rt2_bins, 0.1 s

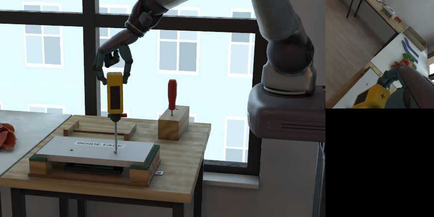R 515 42 275, -1 0 -100, 98 20 -1, 36, tips 13 20 124, 23 70 126, 6 71 125, -10 43 56, -22 42 51. Base. Camera 156 1413 596, 16 -95 -27, -99 -17 2

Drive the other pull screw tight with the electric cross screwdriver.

0 128 128 126 128 128 128 201 128 128 128 128 128 128 128 128 128 128 128 128 128 128 128 128 128 128
